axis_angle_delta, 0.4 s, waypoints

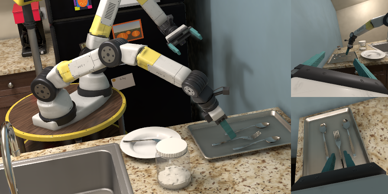R 866 -6 44, 35 35 -87, 71 -71 0, 33. L 505 345 241, 80 -59 -7, -56 -71 -43, 110. Camera 1564 -1488 976, -53 73 -42, 83 55 -9

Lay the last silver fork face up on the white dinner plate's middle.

right position: 0.9 0.7 -2.1
left rotation: 0.66 -0.74 -0.14 0.1
